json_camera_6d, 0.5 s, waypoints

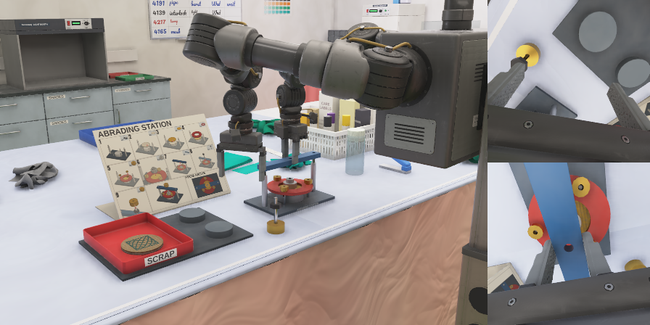R 152 -12 1660, 2 96 28, 62 21 -76, 36. L -6 34 1427, 1 96 28, -93 -9 36, 110. Base. Camera 596, -2 -96 -28
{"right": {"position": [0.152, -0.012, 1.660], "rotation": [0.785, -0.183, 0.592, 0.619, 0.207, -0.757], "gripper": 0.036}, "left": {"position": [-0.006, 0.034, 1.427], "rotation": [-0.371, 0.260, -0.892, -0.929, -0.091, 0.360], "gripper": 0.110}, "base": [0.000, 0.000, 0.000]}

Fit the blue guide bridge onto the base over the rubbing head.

{"right": {"position": [0.152, 0.000, 1.664], "rotation": [0.786, -0.182, 0.591, 0.619, 0.209, -0.757], "gripper": 0.024}, "left": {"position": [-0.006, 0.034, 1.427], "rotation": [-0.371, 0.260, -0.892, -0.929, -0.091, 0.360], "gripper": 0.110}, "base": [0.000, 0.000, 0.000]}
